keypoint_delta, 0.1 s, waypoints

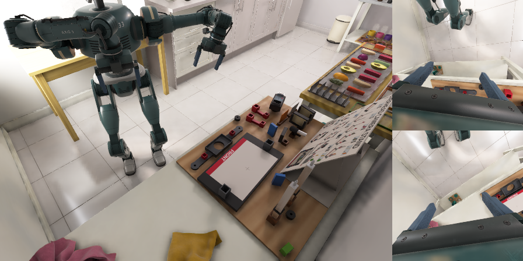R -269 446 667, 0 100 0, 94 0 35, 110. L 50 524 958, -32 94 -13, 88 35 33, 110. Base. Camera 1544, 0 71 70, 100 0 0

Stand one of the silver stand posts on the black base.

R500500500 L478506474517497501505514522 B500500500
